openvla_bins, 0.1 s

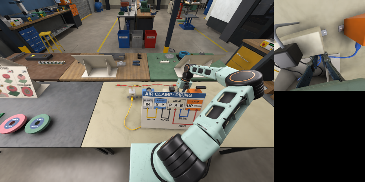R 368 66 824, -9 83 56, 100 6 7, 15. Base. Head 0 49. Camera 729, 0 -66 -75

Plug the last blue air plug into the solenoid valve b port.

128 127 129 128 128 128 49 128 128 128 128 128
